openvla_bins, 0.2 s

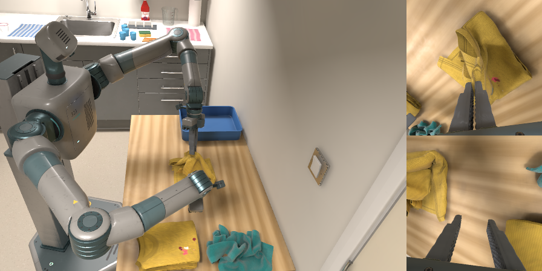R -48 259 1169, -13 41 90, 8 91 -40, 47. L -47 72 1354, -4 94 33, 44 -28 85, 5. Base. Camera 1798, 8 -79 -61

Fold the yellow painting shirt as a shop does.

122 122 136 123 130 125 94 128 128 128 128 128 128 7 128 128 128
